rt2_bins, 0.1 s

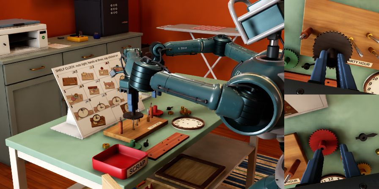R 546 -211 94, 0 0 -100, -15 -99 0, 31. L 524 49 115, 0 0 -100, -15 -99 0, 17. Base. Camera -147 1251 604, 44 -84 -30, -89 -46 0

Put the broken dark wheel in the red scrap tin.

0 132 110 132 128 128 127 184 128 129 140 128 128 128 255 128 128 128
